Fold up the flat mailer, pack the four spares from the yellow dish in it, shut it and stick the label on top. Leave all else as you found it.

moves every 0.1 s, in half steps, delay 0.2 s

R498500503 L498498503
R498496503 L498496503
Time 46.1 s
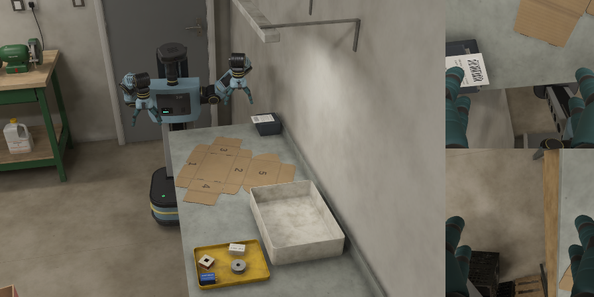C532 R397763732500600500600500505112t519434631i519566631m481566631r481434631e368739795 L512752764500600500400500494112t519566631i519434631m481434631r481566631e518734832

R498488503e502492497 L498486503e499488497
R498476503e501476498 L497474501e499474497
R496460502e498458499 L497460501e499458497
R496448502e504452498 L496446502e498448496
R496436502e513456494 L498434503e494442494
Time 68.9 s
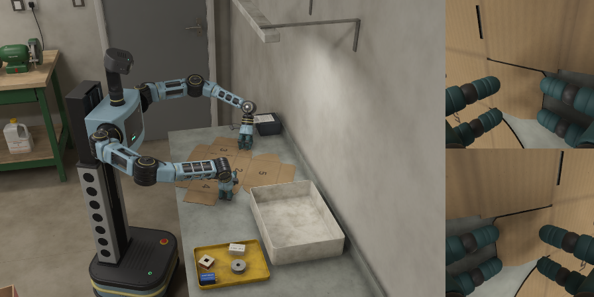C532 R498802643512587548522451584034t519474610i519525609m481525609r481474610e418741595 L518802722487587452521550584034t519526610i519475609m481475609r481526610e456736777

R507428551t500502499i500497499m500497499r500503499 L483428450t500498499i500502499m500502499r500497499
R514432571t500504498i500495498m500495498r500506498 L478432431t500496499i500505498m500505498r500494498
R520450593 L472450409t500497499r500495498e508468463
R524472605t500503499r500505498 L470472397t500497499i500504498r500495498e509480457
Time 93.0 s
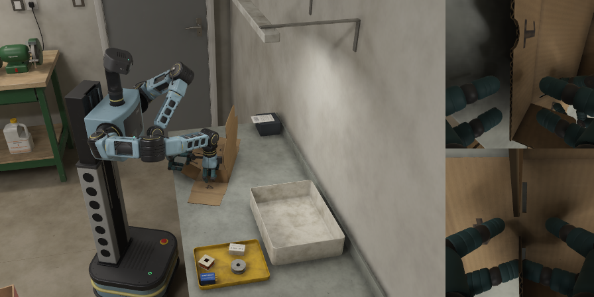C532 R478799659501600500519500598040t519478625i519534626m481507605r481495605e425724607 L449796680561578491578438489034t518525610i519475610m481475610r481525609e445702734

L538484499488498500500
L532470500498496499500e495482525
L530462497505492499500
L532460493510492499500m500501499
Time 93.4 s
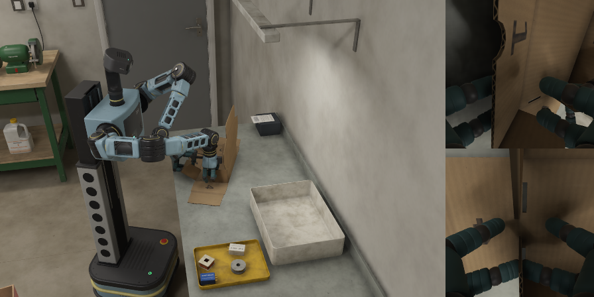C532 R478799659501600500519500598040t519478625i519534626m481507605r481495605e425724607 L455797679563577485577436497034t518525610i519475610m481474610r481525609e447703738

L537464492510494503500
L539470493510496506500m500502498
R496516500 L539476493510496506500m500503498
L535482493508498502500m500503497
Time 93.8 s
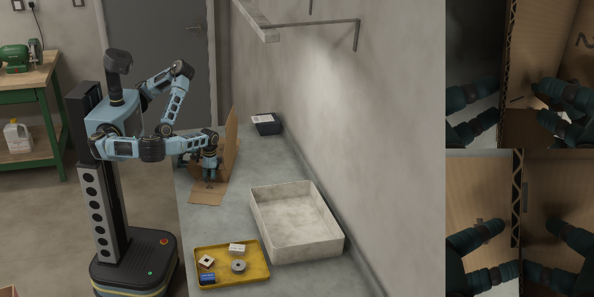C532 R478799659501600500519500598040t519478625i519534626m481507605r481495605e425725607 L461790679563577491577437497034t518525610i519475610m481473611r481525609e445700741

L525488494506498501500m500504497
L516494496503500499500m500504496
hold
Lm500504497
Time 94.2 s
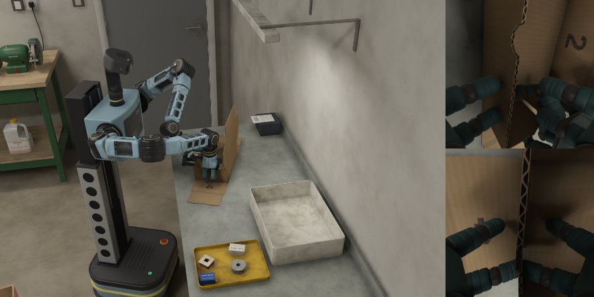C532 R478799659501600500519500598040t519478625i519534626m481507605r481495605e425725607 L466788678561579496579439495034t518525610i519475610m481474611r481525609e445700741

hold
hold
Rt500507505i500493503
Rt500510505
Rt500513503i500492503
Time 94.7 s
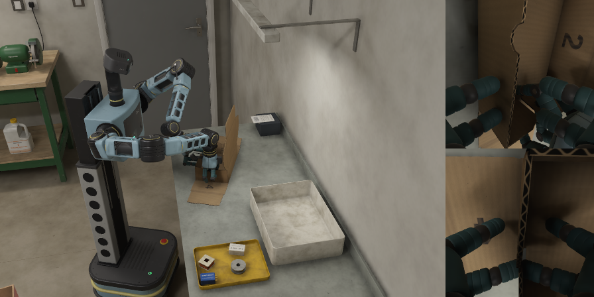C532 R478799659501600500519500598039t519478626i519533626m481507605r481495605e425725607 L467787678561579496579438495034t518525610i519475610m481475610r481525609e445700741

Rt500517498i500490501
Ri500489500
Ri500488499
Rt500508496i500488498
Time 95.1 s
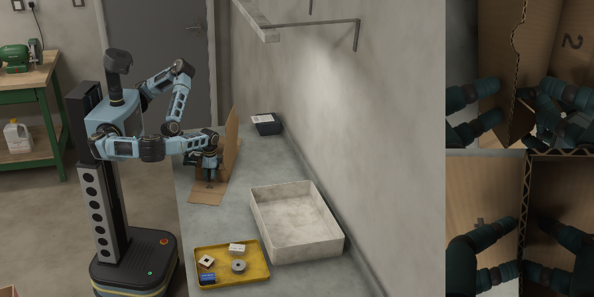C532 R478799659501600500519500598016t519492630i519525629m481507605r481495605e425725607 L467787678561579496579438495034t518525610i519475610m481475609r481525609e445700741

Rt500508496i500488498
Rt500501499i500487497
hold
hold
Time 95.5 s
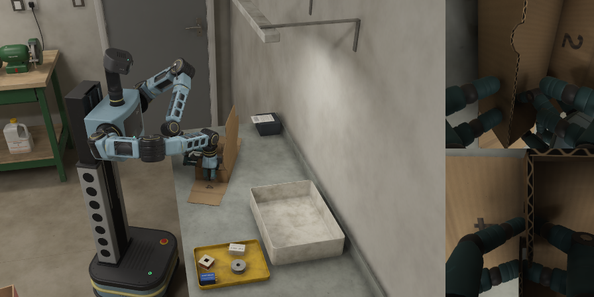C532 R478799659501600500519500598000t519500627i519515629m481507605r481495605e425725607 L467787678561579496579438495034t518525610i519475610m481475609r481525609e445700741

Rt500504498i500491497
Rt500506497 L500490504500500504500
R497522498t500508496 L496452523495506520500
R497526498t500510494 L497420549489506535500m500504498
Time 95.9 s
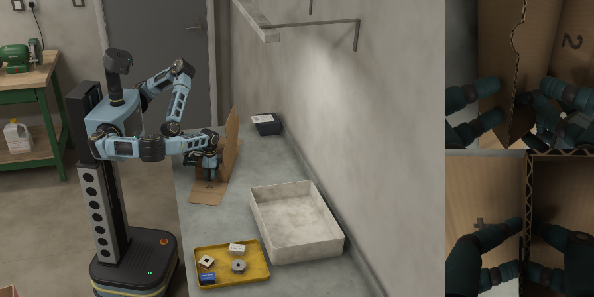C532 R478799659501600500519500598000t519498628i519512629m481507605r481495605e425725607 L467787678561579496579438495034t518525610i519475610m481475609r481525609e445700742

L509422584480484546500m500501500e497490666
Rt500501500 L525446612472456551500m500498502e492512667
Rt500502500 L539470630470434552500
Rt500503500 L545482636470426552500
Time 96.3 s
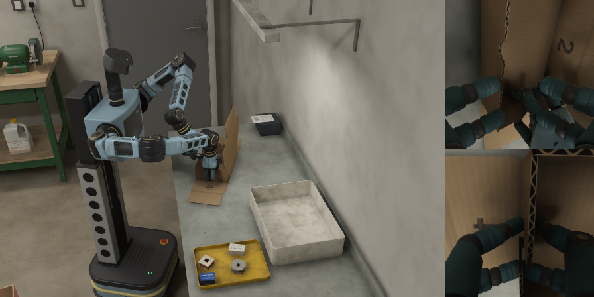C532 R478799659502600500519500598000t519499627i519513630m481507604r481495605e425725607 L467777684549587491587451497034t518525610i519475610m481478608r481525609e446698758

Rt500506498 L548488640470424552500
Rt500508497 L550494639470422552500m500499500
R495524497t500509495 L556504637471422550500
Rt500510494 L564518635471422550500e458564591
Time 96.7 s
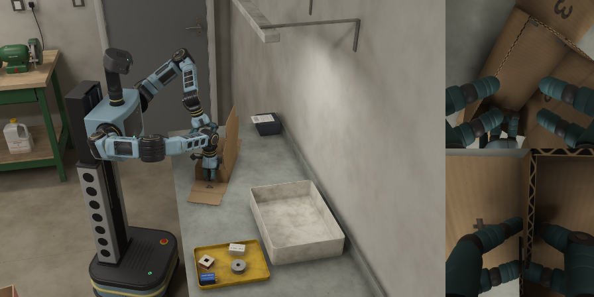C532 R478799660501600500519500598000t519498629i519512629m481507604r481495604e425725607 L474773709522597488589485544034t518525610i519475610m481476609r481525609e441707791

L572530633472422548500
L577540629472422548500
L575552621473422547500e487568539
L568570610472428544500e494562526
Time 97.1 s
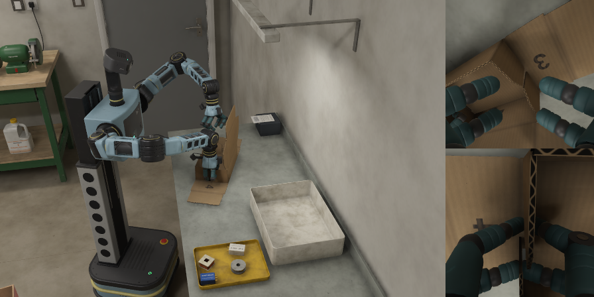C532 R478799660502600500519500598000t519499628i519513630m481507604r481495604e425725607 L483775729504597477565515575034t518525610i519475610m481475609r481525609e435716803

L551598586471450534500
L535614563471472522500
L518588536
L507550516
